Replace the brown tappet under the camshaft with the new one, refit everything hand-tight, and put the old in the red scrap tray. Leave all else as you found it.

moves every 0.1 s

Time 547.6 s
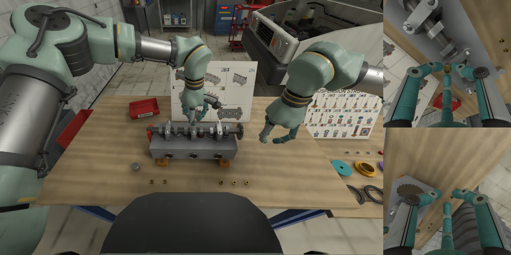C548 R561597323500600500499500400024t500480647i517510647m483510646e622544290 L499603350500600500482500402021t500519647i516491646m484491647e437526319 E500548

hold
hold
L498499498500511500500t500495500i497502501m504502500
L498499498500519500500t500494500m504503500
L498499499500510500500t500494500i496502500m504503500
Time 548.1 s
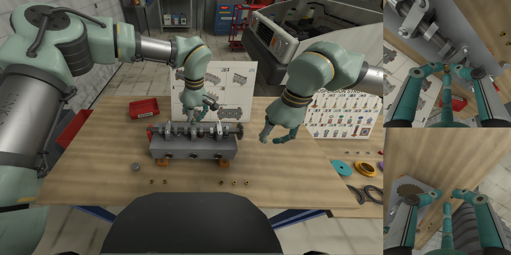C548 R561597323500600500499500400024t500480647i517510647m483510646e622544290 L498603350500600500469500405014t500514647i514492647m487492647e437525319 E500548

L499499499500492500500t500494500i494503500m505503500
L499499499500470500500m505503500
L499499499500456500500t500497499i498501499m502501499
L499499499500445500500t500494497i494503496m506504496
L499500499500440500500t500490495i489506493m510507493
